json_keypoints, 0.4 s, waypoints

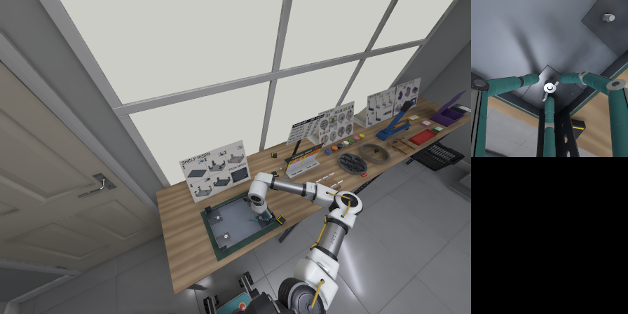R 407 -327 23, -11 -11 -99, 13 -99 10, 36, tips 0 -24 200, 22 12 199, -21 12 199. Base. Camera 162 -44 967, 59 -29 -75, -44 -90 0
{"arm": {"points": [419.9, -313.3, 141.1, 403.0, -299.1, 19.9, 410.1, -354.7, 25.5], "thumb": [0.0, -24.4, 199.5], "index": [21.5, 12.4, 199.0], "middle": [-21.1, 12.2, 199.3]}, "base": [0.0, 0.0, 0.000]}

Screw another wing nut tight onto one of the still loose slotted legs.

{"arm": {"points": [423.8, -309.4, 164.5, 392.7, -295.7, 44.9, 426.0, -351.4, 47.5], "thumb": [0.0, -29.1, 199.5], "index": [24.7, 14.5, 199.0], "middle": [-25.1, 14.2, 199.2]}, "base": [0.0, -0.1, 0.000]}
